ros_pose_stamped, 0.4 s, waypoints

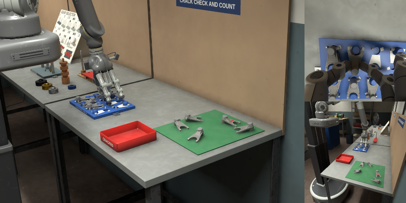R 457 319 47, 8 -5 -100, 5 -100 5, 18, tips 0 -22 175, 30 102 174, 0 19 178, -30 98 176. Base. Camera -252 -1370 652, 46 82 -34, 86 -50 -5
pose: {position: {x: 0.4565, y: 0.3189, z: 0.0466}, orientation: {x: 0.999, y: 0.026, z: 0.040, w: 0.026}}
gripper: {position: 0.0180}
thumb: {thumb_x: 0.0000, thumb_y: -0.0225, thumb_z: 0.1754}
index: {index_x: 0.0303, index_y: 0.1018, index_z: 0.1741}
middle: {middle_x: 0.0000, middle_y: 0.0188, middle_z: 0.1776}
ring: {ring_x: -0.0303, ring_y: 0.0978, ring_z: 0.1756}
base: {forward: 0.0000, left: 0.0000, turn_left: 0.000}

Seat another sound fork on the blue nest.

pose: {position: {x: 0.4555, y: 0.3173, z: 0.0425}, orientation: {x: 0.999, y: 0.025, z: 0.040, w: 0.019}}
gripper: {position: 0.0030}
thumb: {thumb_x: 0.0000, thumb_y: -0.0148, thumb_z: 0.1728}
index: {index_x: 0.0303, index_y: 0.1072, index_z: 0.1705}
middle: {middle_x: 0.0000, middle_y: 0.0067, middle_z: 0.1734}
